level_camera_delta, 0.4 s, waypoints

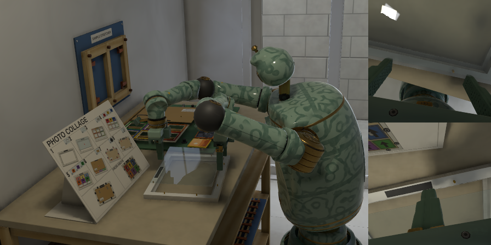R -130 726 1623, 2 100 -1, 21 0 98, 0. L 95 732 1576, -3 100 1, 20 0 98, 110. Base. Camera 791, -2 35 94, 100 6 0

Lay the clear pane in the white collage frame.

R508507496499500496501 L495504502501502503500 B500500500
